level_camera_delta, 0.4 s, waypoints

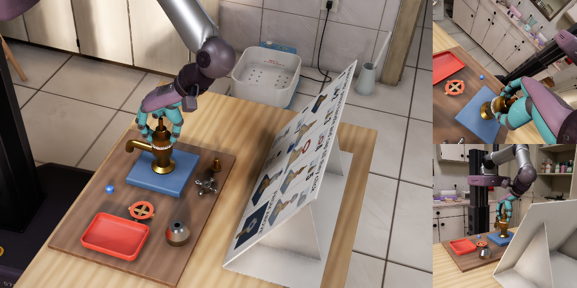R -102 821 912, 0 100 0, -98 0 20, 34, tips 16 21 124, 24 70 125, 7 70 125, -10 42 56, -22 41 51. Camera 946, 1 68 73, 100 -2 0

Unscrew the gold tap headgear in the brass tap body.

R499499500500395501486t503531490i498484495m499485494r500500500l500500500
